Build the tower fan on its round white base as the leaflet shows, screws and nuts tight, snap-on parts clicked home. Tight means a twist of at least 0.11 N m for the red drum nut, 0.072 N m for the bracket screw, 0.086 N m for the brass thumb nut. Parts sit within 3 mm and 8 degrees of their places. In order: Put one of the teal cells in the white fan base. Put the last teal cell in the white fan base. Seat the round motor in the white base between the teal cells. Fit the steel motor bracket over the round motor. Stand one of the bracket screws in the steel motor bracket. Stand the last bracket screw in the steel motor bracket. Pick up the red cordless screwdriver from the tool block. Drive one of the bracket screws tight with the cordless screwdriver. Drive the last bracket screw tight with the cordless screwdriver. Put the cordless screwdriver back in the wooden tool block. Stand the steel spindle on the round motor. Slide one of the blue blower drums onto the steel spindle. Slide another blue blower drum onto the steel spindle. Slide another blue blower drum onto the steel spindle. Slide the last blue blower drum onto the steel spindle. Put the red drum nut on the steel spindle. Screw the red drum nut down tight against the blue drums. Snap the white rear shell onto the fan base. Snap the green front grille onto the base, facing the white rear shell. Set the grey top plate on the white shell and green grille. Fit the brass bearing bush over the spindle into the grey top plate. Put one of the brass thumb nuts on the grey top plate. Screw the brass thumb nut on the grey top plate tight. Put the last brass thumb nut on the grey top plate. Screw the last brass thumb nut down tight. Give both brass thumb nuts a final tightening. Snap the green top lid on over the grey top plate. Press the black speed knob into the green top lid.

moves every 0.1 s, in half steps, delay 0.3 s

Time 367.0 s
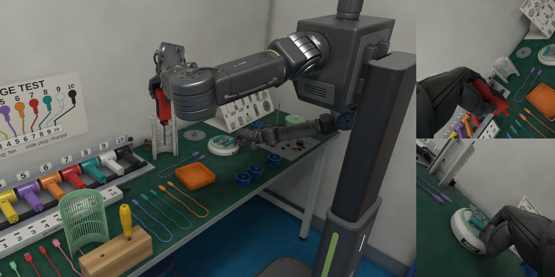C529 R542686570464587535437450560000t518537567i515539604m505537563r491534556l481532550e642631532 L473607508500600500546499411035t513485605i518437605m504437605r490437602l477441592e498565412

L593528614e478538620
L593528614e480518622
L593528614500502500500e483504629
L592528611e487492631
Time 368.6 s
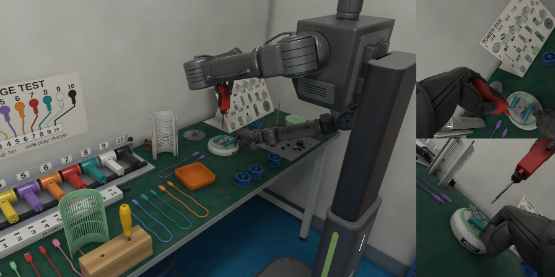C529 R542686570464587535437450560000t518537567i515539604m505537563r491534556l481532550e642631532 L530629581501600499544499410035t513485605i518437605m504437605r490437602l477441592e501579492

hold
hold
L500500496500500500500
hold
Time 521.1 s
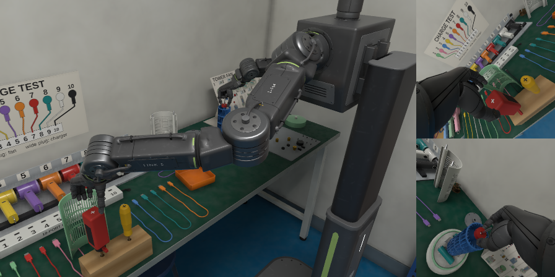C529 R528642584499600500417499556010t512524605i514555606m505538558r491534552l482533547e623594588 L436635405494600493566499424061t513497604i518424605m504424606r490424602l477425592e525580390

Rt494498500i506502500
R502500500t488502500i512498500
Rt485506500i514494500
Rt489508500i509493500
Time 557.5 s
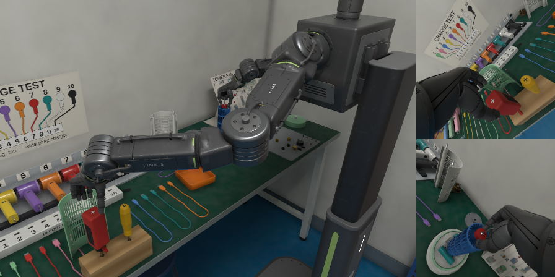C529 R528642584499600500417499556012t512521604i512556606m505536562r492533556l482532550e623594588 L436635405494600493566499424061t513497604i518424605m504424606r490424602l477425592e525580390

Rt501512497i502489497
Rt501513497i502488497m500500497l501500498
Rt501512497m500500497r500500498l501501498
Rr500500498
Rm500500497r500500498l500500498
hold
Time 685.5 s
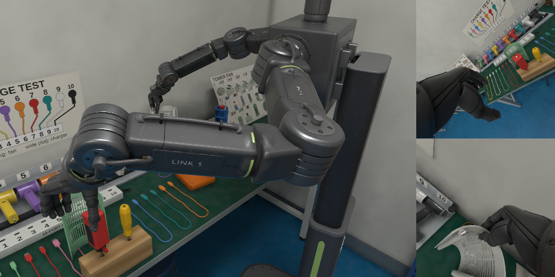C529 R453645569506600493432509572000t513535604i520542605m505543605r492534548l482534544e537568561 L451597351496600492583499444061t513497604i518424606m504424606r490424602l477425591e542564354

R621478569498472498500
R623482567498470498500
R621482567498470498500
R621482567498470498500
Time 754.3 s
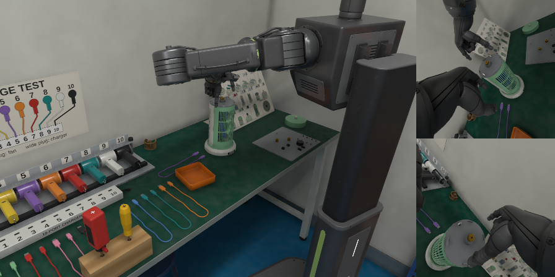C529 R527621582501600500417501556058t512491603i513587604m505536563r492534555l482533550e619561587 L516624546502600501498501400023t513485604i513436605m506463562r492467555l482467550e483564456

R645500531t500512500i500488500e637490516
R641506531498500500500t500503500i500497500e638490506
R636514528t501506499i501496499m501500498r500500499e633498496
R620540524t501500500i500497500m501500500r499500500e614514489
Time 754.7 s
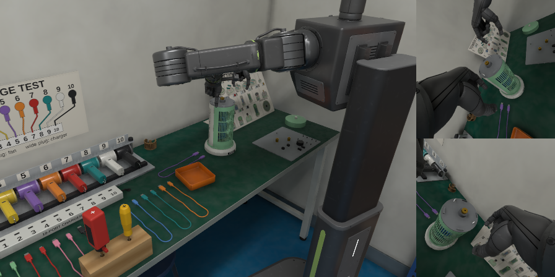C529 R548621587500600501417500556031t512508605i513568605m505536563r492534555l482533550e639560593 L517624546501600501498501400023t513485604i513436605m506463562r492467555l482467550e483564456

R604566522t500504500i499495500r500500501e592528485
R584596518t500504500m500500501r500500501e564544483
R573616515t500505500i500498500e550554482
R565626512i501496499m499500500r500500499e537562480
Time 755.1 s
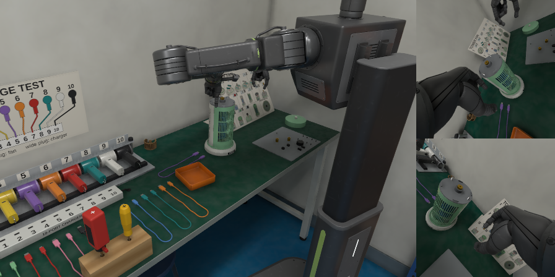C529 R569623592500600500417500556021t513516604i513561605m505536562r492534555l482533550e661559593 L517624546501600501498501400023t513485604i513436605m506463562r492467555l482467550e483563456

R561632511t500507499i501492499m500500498r500500497l500501498e529564479
R559632511t500501500i500499500m500501500r500500499l500500501e523562479
R561632511i500503501r500500501l500500501e519564476
R561632509i499504501m500500501e515562476
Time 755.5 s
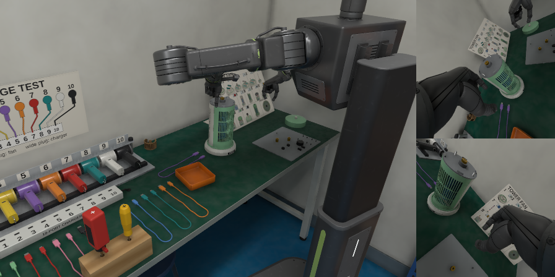C529 R581641595500600500417500556015t513520604i513558605m505536562r492534556l482533550e670567590 L517624546501600501498501400023t513485604i513436605m506463562r492467555l482467550e483563456

R557632509
R545624507
R532612504
R520576500
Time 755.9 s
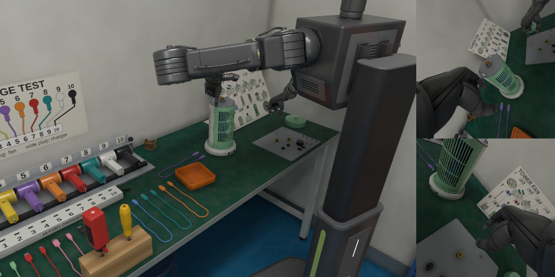C529 R591662597500600499417501556013t513521604i513557606m505537562r492534555l482533550e674578586 L517624546501600501498501400023t513485604i513436605m506463562r492467555l482467550e483563456

R510542499
hold
hold
hold
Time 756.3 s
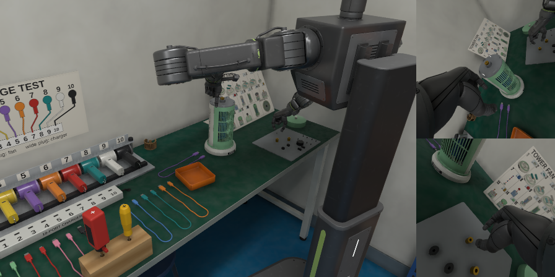C529 R597681599500600499417501556014t513521604i512558606m505536562r492534556l482533550e673588582 L517624546501600501498501400023t513485604i513436605m506463562r492467555l482467550e483563456

hold
hold
hold
R498498498
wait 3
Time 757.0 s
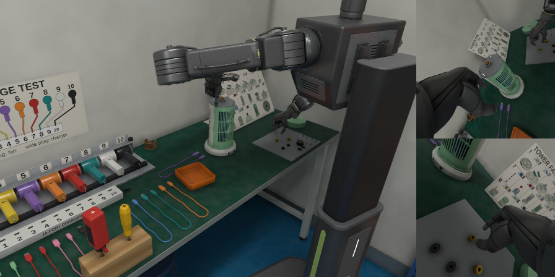C529 R597683599500600500417500556014t513521604i512558606m505536562r492534556l482533550e673589582 L517624546501600501498501400023t513485604i513436605m506463562r492467555l482467550e483563456

hold
R500522498500500502500
R500546498
R502558496
R502552496
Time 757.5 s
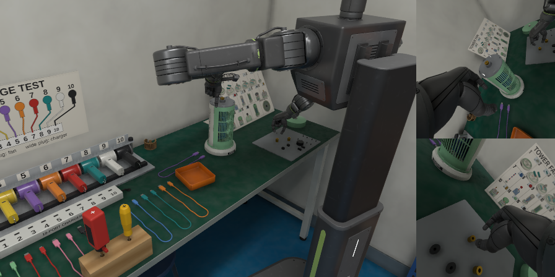C529 R597683599500600500417501556014t513521604i512558606m505536562r492534556l482533550e673589582 L517624546501600501498501400023t513485604i513436605m506463562r492467555l482467550e483563456

R502534498502500500500
hold
R502506498
hold
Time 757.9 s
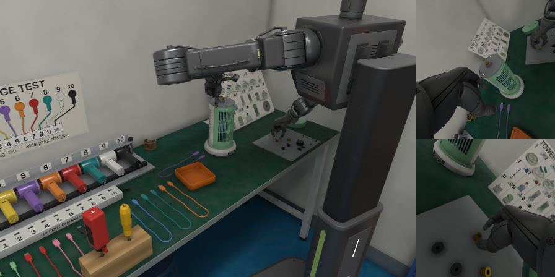C529 R597691598500600499417500556014t513521604i512558606m505536562r492534556l482533550e670595579 L517624546501600501498501400023t513485604i513436605m506463562r492467555l482467550e483563456

hold
R502500498t500503500i501496500
Rt500505500i501493500
Rt500505500
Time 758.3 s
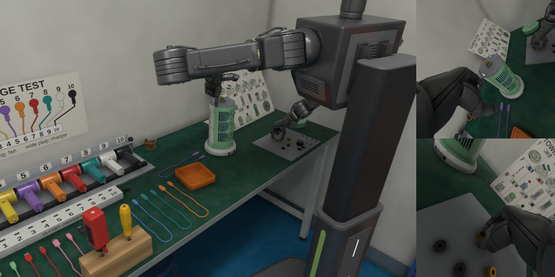C529 R597693598500600500417500556014t513521604i512558606m505536562r492534556l482533550e670597578 L517624546501600501498501400023t513485604i513436605m506463562r492467555l482467550e483563456

R502500500t499504500i500493500
Rt499504500i500494500
Rt500502500i500496500
R502500498t501505499i501494498m500500499r500500499l500500499
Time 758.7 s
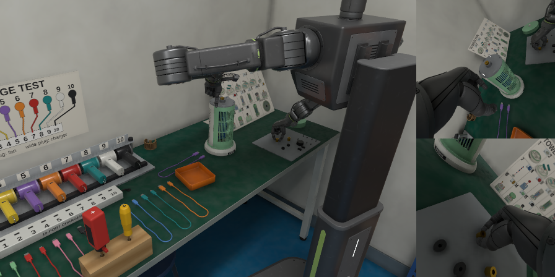C529 R597693598500600500417500556007t513525604i513552606m505536562r492534556l482533550e670597578 L517624546501600501498501400023t513485604i513436605m506463562r492467555l482467550e483563456

Rt501506498i501494497m500500497r500500497l501500498
Rt501508498i502492497
Ri501492498m500500497l501500498
R502500498m500500497r500500498l500500498
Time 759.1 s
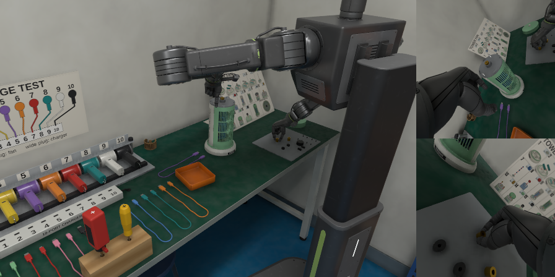C529 R597693598500600500417500556004t513526605i513549606m505536562r492534555l482533550e670597578 L517624546501600501498501400023t513485604i513436605m506463562r492467555l482467550e483563456

hold
R504500498
hold
Rr500501499l500501499
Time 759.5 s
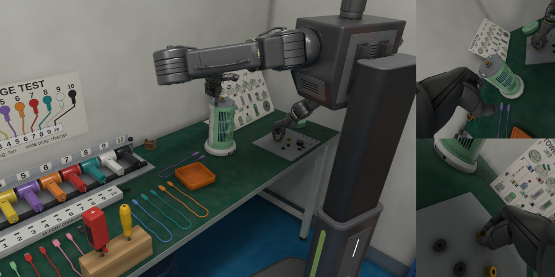C529 R597693598500600500417500556004t513527605i513549606m506537558r492534552l482533547e670597578 L517624546501600501498501400023t513485604i513436605m506463562r492467555l482467550e483563456

R502500498
hold
R502490498
R502474498
R496448502e507462523
R485424504e506446531
R466410514e492438537
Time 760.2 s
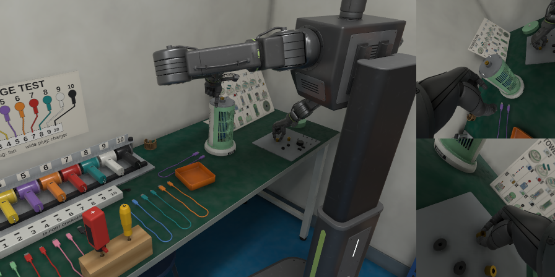C529 R597693598500600500417500556004t513527605i513549606m506537557r492535551l482534546e670597578 L517624546501600501498501400023t513485604i513436605m506463562r492467555l482467550e483564456

R440408527e465438542
R417408537
R402410543
R398410546
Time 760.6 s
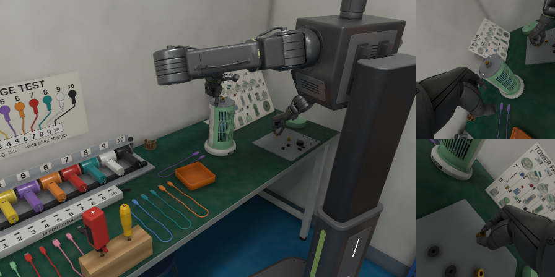C529 R595683599500600500417499556004t513527605i513549606m506537557r492535551l482534546e671590582 L517624546501600501498501400023t513485604i513436605m506463562r492467555l482467550e483564456

R398410546
R399410540
R400410528e411438518
R401410506e420442511
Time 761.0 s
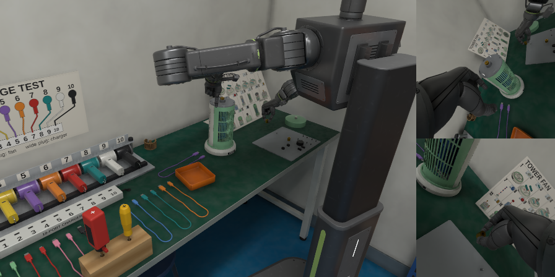C529 R583670605500600500417500556004t513527605i513549606m506537557r492535551l482534546e661581588 L517624546501600501498501400023t513485604i513436605m506463562r492467555l482467550e483564456

R403410483500500502500e427450505
R408412459e431454502
R410410441
R411410433
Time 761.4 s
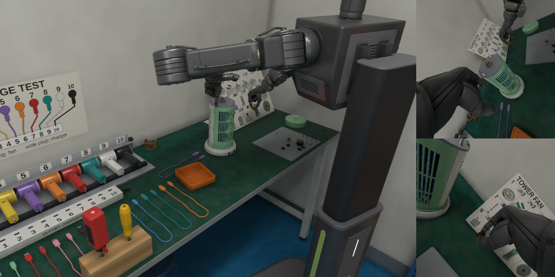C529 R564654612500600500417500556004t513527605i513549606m506537557r492535551l482534546e648571592 L517624546501600501498501400023t513485604i513436605m506463562r492467555l482467550e483563456

R412410429
R416416430
R419424432e426466481
R436452444
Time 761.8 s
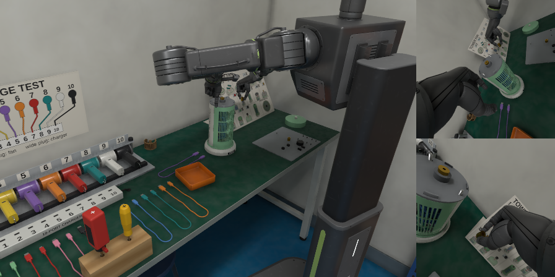C529 R550642605499600500417500556004t513527605i513549606m506537557r492535551l482534546e637564592 L517624546501600501498501400023t513485604i513436605m506463562r492467555l482467550e483564456

R458492463
R480516480
R493518491
hold
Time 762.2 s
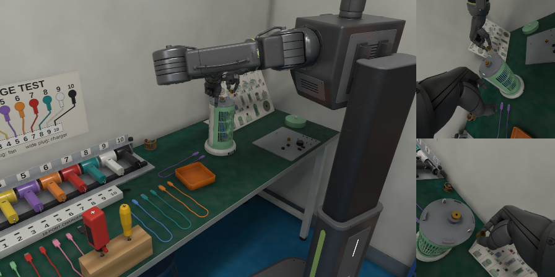C529 R535628594499600500417500556004t513527605i513549606m506537557r492535551l482534546e626558590 L516624546501600501498501400023t513485604i513436605m506463562r492467555l482467550e483563456

hold
hold
hold
R504502498
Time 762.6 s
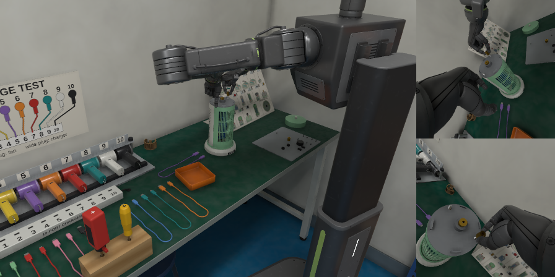C529 R532630591499600500417500556004t513527605i513549606m506537557r492535551l482534546e623560588 L516624546501600501498501400023t513485604i513436605m506463562r492467555l482467550e483563456

R504506500500500502500
R504508500
R504510500
R504510500
R504512498
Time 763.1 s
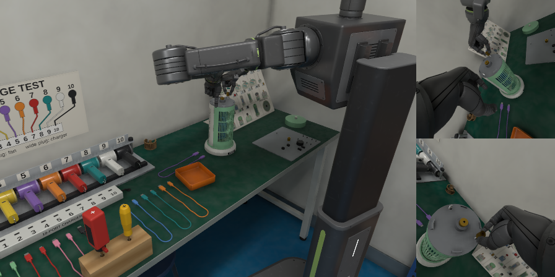C529 R532631591499600500417499556004t513527605i513549606m506537557r492535551l482534546e623561588 L516624546501600501498501400023t513485604i513436605m506463562r492467555l482467550e483563456

R502510498
hold
hold
hold
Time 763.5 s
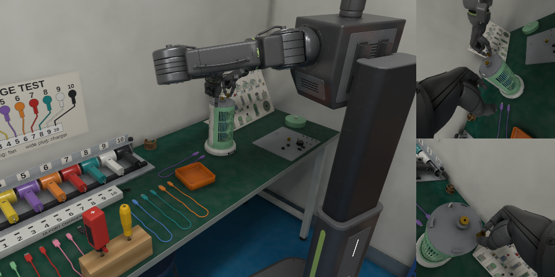C529 R532633591498600500417499556004t513527605i513549606m506537557r492535551l482534546e623562588 L516624546501600501498501400023t513485604i513436605m506463562r492467555l482467550e483563456

Rt500502499i500498499m500500501r500500501l500500501
Rt500496500i500504500m500500502r500500502
Rt499496500i501505500m500500503l500500502
Rt495498500i505503500r500500502
Rt491501500i508499500m500500502r500500502l500500502
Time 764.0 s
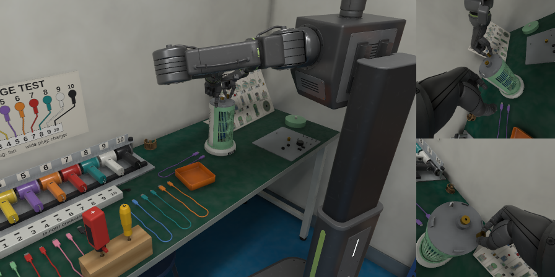C529 R532633591498600500417499556004t513526605i513548606m506537557r492535551l482534546e622563588 L517624546501600501498501400023t513485604i513436605m506463562r492467555l482467550e483563456

Rt490504500i510496500m500500502
Rt493506500i506495500r500500502
Rt499506500i501494500l501500501
Rt504507500i497492499
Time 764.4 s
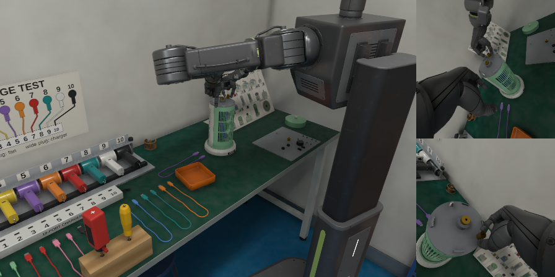C529 R531634591498600499417499556009t508523605i518552606m506537560r492535553l482534548e622563588 L516624546501600501498501400023t513485604i513436605m506463562r492467555l482467550e483563456

Rt506507499i495492498m500500501
Rt506504500
Ri497496499r500500501l500500501
Rt506503499i497496498
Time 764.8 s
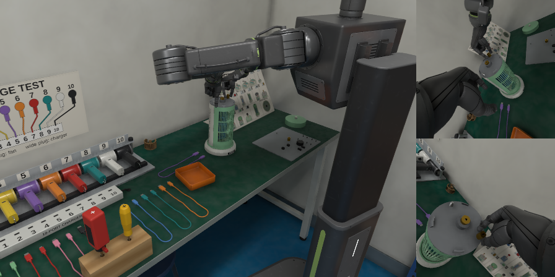C529 R532633591498600500417499556000t503529605i523545606m506537562r492535555l482534549e622563588 L516624546501600501498501400023t513485604i513436605m506463562r492467555l482467550e483563456

Rt507503499i497496498
Rt508503499i497496498m500501501
Rt508504499i496496498
R504498498t508505499i496495498
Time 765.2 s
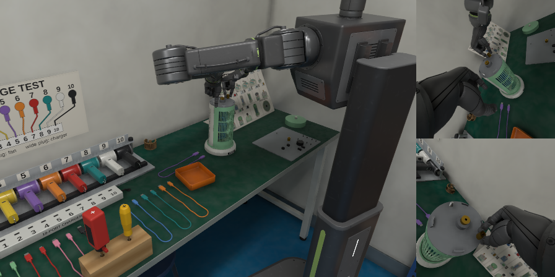C529 R532633591498600499417499556000t505529605i520546606m506536563r492535556l482534550e622563588 L516624546501600501498501400023t513485604i513436605m506463562r492467555l482467550e483563456

Rt508506498
hold
Rt504499500i499501500
Rt503496500i499504500
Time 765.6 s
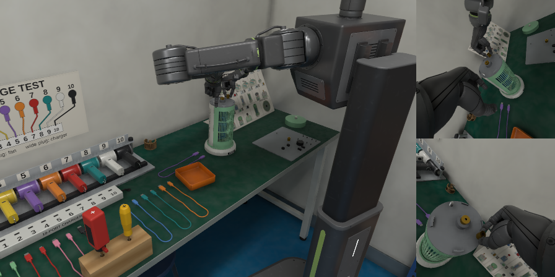C529 R532634591498600500417499556003t509527605i515548606m506537564r492535556l482534550e623563588 L516624546501600501498501400023t513485604i513436605m506463562r492467555l482467550e483563456

Rt502496500i499505500
Rt498497500i502503500
Rt492500500i507500500
Rt489503500i510496500
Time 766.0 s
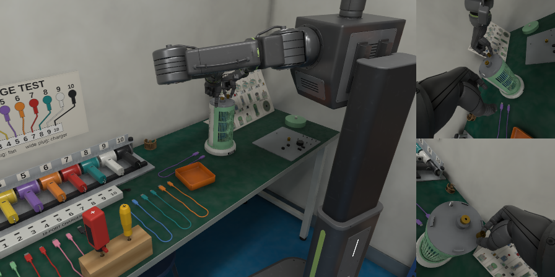C529 R532634591498600499417499556008t513524605i513550606m506537564r492535556l482534550e623563588 L516624546501600501498501400023t513485604i513436605m506463562r492467555l482467550e483563456

Rt490506500i509495500
Rt496506500i504494500
Rt503507500i499493499
Rt506508499i495492498
